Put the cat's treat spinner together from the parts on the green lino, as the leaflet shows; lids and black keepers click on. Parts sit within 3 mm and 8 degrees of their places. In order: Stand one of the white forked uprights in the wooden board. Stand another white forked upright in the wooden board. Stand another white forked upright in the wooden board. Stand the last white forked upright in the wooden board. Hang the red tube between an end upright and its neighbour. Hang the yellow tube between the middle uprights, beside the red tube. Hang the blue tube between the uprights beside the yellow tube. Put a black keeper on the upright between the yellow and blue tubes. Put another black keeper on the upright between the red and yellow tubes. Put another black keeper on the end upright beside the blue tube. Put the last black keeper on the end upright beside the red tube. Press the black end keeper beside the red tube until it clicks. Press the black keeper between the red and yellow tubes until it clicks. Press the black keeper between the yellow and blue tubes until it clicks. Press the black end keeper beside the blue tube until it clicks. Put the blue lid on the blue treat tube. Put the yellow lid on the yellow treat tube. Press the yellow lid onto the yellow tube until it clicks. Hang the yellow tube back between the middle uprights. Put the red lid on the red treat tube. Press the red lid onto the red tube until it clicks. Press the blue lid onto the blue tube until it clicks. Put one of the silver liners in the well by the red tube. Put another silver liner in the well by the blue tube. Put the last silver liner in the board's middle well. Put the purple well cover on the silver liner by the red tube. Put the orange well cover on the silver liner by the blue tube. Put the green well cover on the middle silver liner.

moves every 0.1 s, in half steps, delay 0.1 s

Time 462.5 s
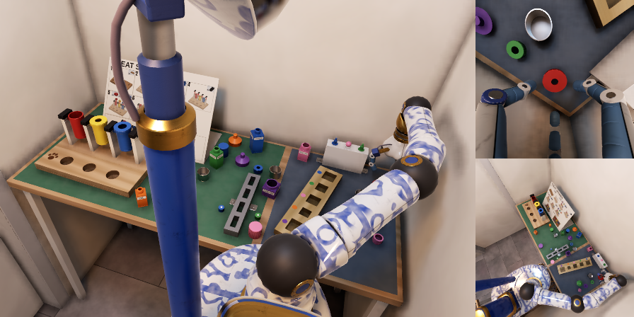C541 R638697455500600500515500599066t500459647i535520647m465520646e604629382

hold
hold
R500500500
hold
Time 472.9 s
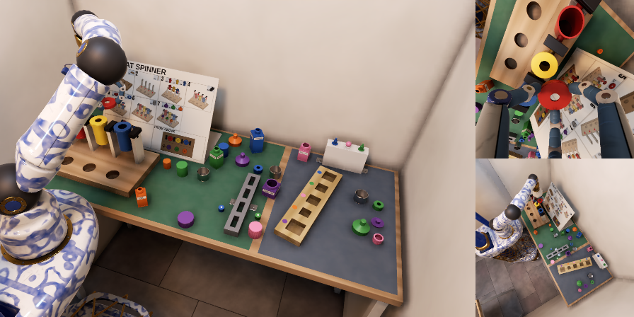C541 R407660492501600505529495596050t500467646i529517646m472517646e439586416

R433510500502504500500
R416512498502506500500
R406514498502508500500
R406514498504508499500
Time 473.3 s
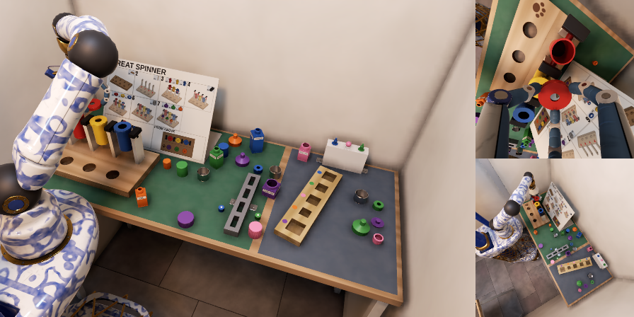C541 R393662492502600506532493595050t500467646i529517646m472517646e434584419

R427520499
R453524498
R478518500
R492508499500500500500
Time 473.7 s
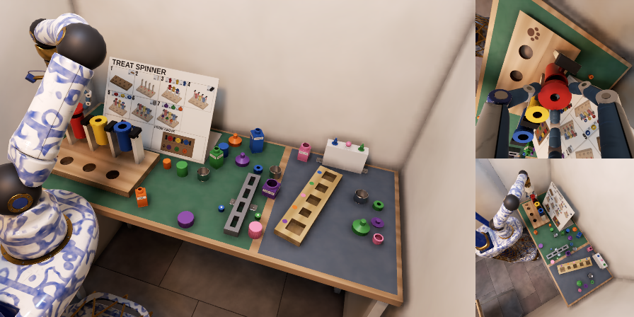C541 R380667492503600508534492594050t500467646i529517646m472517646e427584426

hold
hold
R500500500
hold
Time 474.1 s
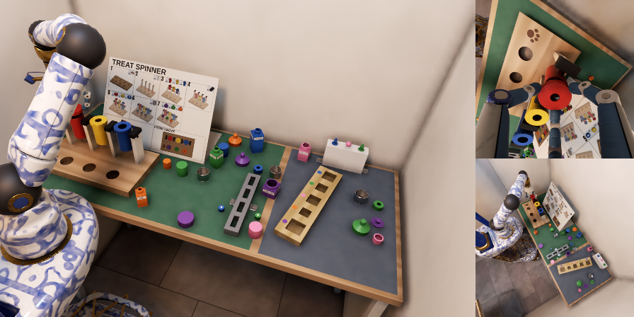C541 R379667492503600508534491594050t500467646i529517646m472517646e426584426

hold
hold
hold
hold
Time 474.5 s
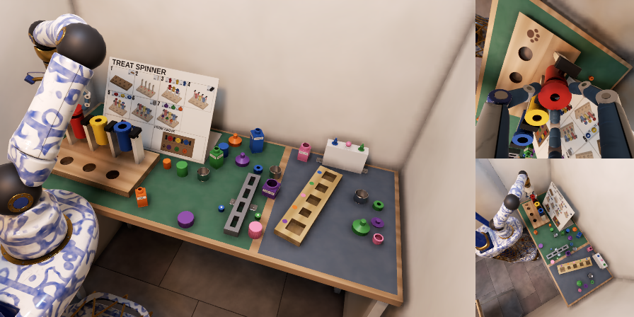C541 R379667492503600508534491594050t500467646i529517646m472517646e426584426

R498510502504500499500
R497520505506500497500
R498520502
R500514500
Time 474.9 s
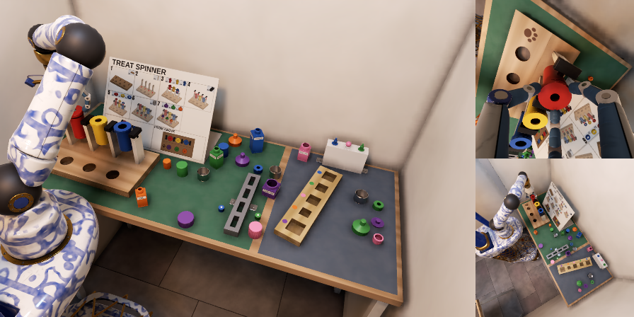C541 R379670493504599510534489593050t500467646i529517646m472517646e426584426

R502508500
hold
R501502504
R501500504
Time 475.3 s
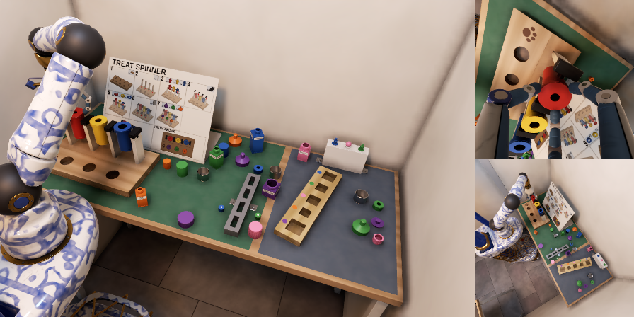C541 R379671493505599510534489593050t500467646i529517646m472517646e426584427

R501502504496500501500
R500502502492500503500
R500504502492500503500
R500504500494500503500
